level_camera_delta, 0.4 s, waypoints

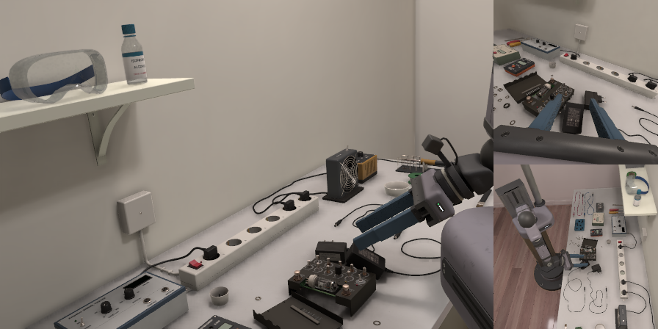R 181 391 803, -81 54 24, 28 0 96, 65. Camera 1161, -3 28 96, 99 10 0

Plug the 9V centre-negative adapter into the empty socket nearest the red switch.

R491541506500499500491
